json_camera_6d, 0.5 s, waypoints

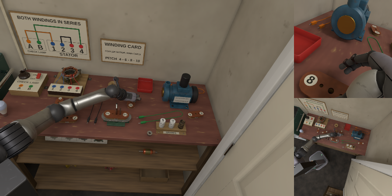R -92 -2 1222, -6 19 98, 99 12 4, 59, tips 13 5 105, 19 76 106, 5 77 105, -9 34 55. Base. Camera 921, 12 -70 -71
{"arm": {"position": [-0.092, -0.002, 1.222], "rotation": [0.112, -0.975, 0.191, 0.992, 0.121, 0.040], "gripper": 0.059, "thumb": [0.013, 0.005, 0.105], "index": [0.019, 0.076, 0.106], "middle": [0.005, 0.077, 0.105], "ring": [-0.009, 0.034, 0.055]}, "base": [0.000, 0.000, 0.000]}

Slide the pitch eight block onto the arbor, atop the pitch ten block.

{"arm": {"position": [-0.095, 0.012, 1.247], "rotation": [0.113, -0.975, 0.190, 0.992, 0.122, 0.034], "gripper": 0.063, "thumb": [0.013, 0.001, 0.104], "index": [0.020, 0.077, 0.105], "middle": [0.005, 0.077, 0.105], "ring": [-0.009, 0.034, 0.056]}, "base": [0.000, 0.000, 0.000]}
